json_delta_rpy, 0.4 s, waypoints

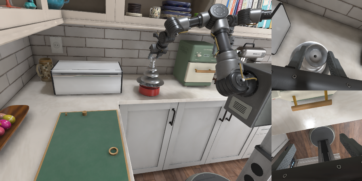R 457 4 338, 0 0 -100, 0 -100 0, 110. L 546 476 273, 66 5 -75, 8 -100 0, 52. Camera -456 883 532, 86 -26 -44, -25 -97 8

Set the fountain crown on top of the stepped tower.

{"right": {"position": {"x": 0.3, "y": 0.2, "z": -0.2}}, "left": {"position": {"x": 0.7, "y": 0.3, "z": -0.4}, "rotation": {"roll": 0.1, "pitch": -0.1, "yaw": 0.0}, "grip": 0.39}}
